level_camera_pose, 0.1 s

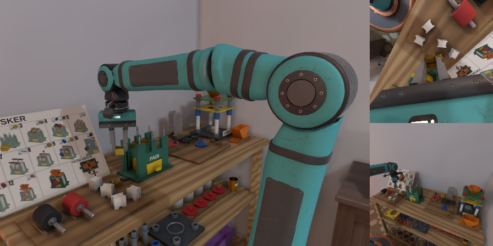R -210 290 778, 0 100 -1, -98 0 -19, 25. Base. Camera 464, 0 26 97, 100 0 0
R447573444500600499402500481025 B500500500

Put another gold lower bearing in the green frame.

R452568452500600500400500501000
